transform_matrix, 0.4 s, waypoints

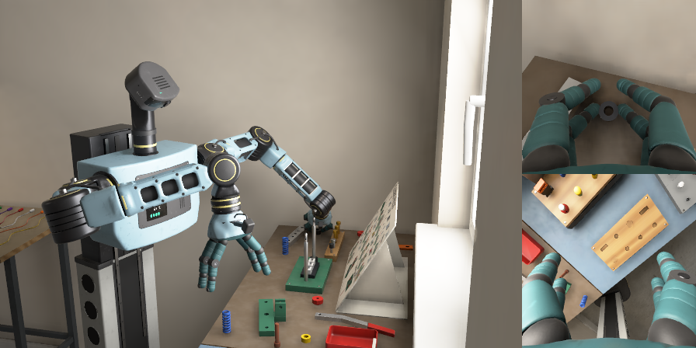R 512 -198 1062, 16 -6 -98, -34 -94 0, 112, tips 19 -66 131, 19 66 131, -19 66 131, -19 -66 131. L 146 737 810, -46 61 -64, 80 60 0, 18, tips 18 17 131, 19 -18 131, -19 -20 131, -19 19 131. Base. Camera 1229 -1064 1581, -58 77 -26, 81 59 -2
right matrix: 0.925 -0.343 0.162 0.512 -0.338 -0.939 -0.062 -0.198 0.174 0.003 -0.985 1.062; gripper: 0.112; thumb: 0.019 -0.066 0.131; index: 0.019 0.066 0.131; middle: -0.019 0.066 0.131; ring: -0.019 -0.066 0.131
left matrix: -0.385 0.799 -0.462 0.146 0.514 0.601 0.611 0.737 0.766 -0.002 -0.643 0.810; gripper: 0.018; thumb: 0.018 0.017 0.131; index: 0.019 -0.018 0.131; middle: -0.019 -0.020 0.131; ring: -0.019 0.019 0.131
base: 0.000 0.000 0.000

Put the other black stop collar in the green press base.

right matrix: 0.925 -0.345 0.159 0.512 -0.340 -0.939 -0.057 -0.199 0.169 -0.001 -0.986 1.062
left matrix: -0.385 0.799 -0.462 0.147 0.514 0.601 0.611 0.735 0.766 -0.002 -0.643 0.822; gripper: 0.000; thumb: 0.018 0.008 0.127; index: 0.019 -0.003 0.125; middle: -0.019 -0.003 0.125; ring: -0.019 0.002 0.124
